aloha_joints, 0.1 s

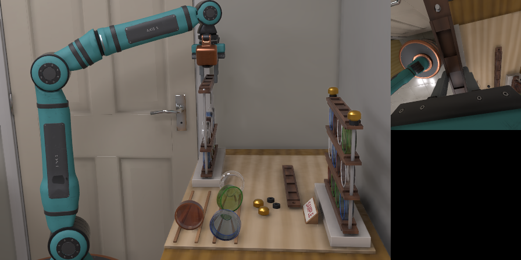R joints -29 -5 82 0 103 105, 514 247 319, -1 0 -100, 97 23 -1, 35. Camera 1047 -1423 560, -32 92 -23, 95 33 -3
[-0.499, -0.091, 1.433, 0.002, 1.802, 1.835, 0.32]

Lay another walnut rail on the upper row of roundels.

[-0.501, -0.092, 1.443, 0.000, 1.792, 1.836, 0.01]
